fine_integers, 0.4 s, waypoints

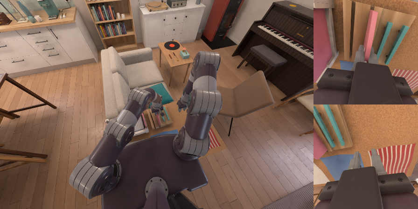R 347 -343 179, -1 1 -100, 0 -100 -1, 30. L 411 -150 105, -1 1 -100, 0 -100 -1, 12. Base. Camera 8 -24 947, 50 -16 -85, -30 -95 0
34726,-34292,17928,-31313,-19,114,2989,41069,-15009,10512,-31358,-24,216,1182,0,0,0

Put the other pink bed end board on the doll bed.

34727,-34290,17930,-31314,-19,116,2989,41077,-15080,11106,-31359,-25,215,0,0,16,2
